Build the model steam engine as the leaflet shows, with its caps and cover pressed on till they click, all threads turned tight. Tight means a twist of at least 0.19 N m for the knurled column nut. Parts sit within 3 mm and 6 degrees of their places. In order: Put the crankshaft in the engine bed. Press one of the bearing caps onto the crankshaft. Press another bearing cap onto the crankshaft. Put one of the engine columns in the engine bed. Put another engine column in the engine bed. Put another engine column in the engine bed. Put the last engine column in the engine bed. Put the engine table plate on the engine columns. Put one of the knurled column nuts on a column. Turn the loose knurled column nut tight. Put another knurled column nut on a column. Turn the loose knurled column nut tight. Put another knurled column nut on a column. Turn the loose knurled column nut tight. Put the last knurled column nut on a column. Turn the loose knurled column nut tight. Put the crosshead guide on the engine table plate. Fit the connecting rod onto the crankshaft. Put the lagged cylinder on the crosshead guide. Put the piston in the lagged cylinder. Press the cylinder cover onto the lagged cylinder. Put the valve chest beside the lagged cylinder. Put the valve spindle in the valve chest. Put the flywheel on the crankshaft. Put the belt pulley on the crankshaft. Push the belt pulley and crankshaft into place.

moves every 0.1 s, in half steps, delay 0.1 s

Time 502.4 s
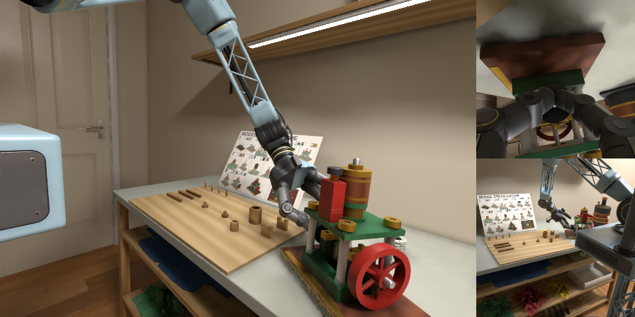C508 R546553376531569435595479523000t500487674i530603673m500508676r470602673e462411395

Ri500506497r500506497
hold
Rt500501500i500500499m500499500
Rt500501500i500497501m500499500r500498501
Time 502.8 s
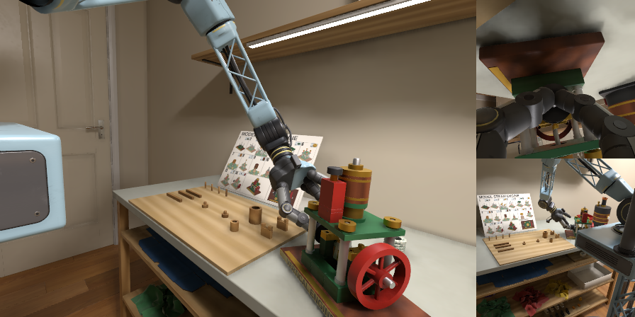C508 R546553376532569435595478523000t500487674i530611668m500508676r470610668e461411395

Rt500499500m500501500
hold
Rt500498500m500502500
Rt500498500
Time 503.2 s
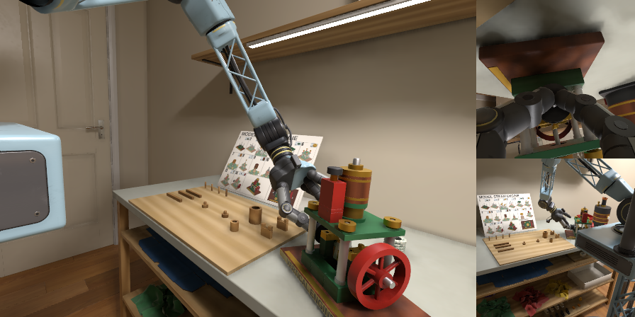C508 R546553376532569435595478523000t500486674i530608669m500509676r470608669e461411395

Rt500494500m500505500
Rt500489501i500508495m500512501r500508495
Rt500488502i500511493m500514502r500512491
Rt500489502i500511492m500508502r500512491
